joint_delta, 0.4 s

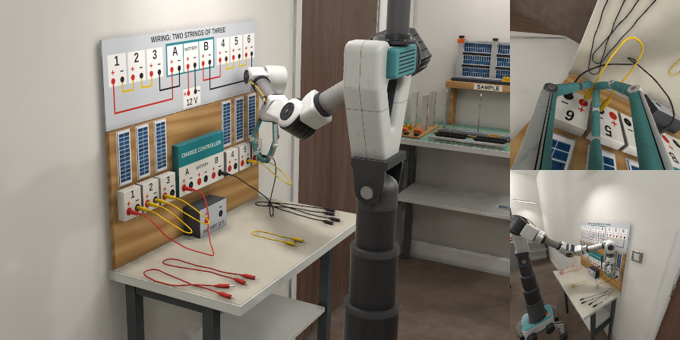R joints 53 2 43 64 -29 -101 -128, 610 -509 967, 11 -1 -99, 3 100 0, 5, tips 0 -11 199, 5 3 198, -6 7 199. Torso joints 513. Base. Camera -625 1631 1631, 49 -83 -27, -86 -51 0

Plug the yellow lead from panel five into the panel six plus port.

R504503498488502505506496t500506498i499498499m504495498 B500500500
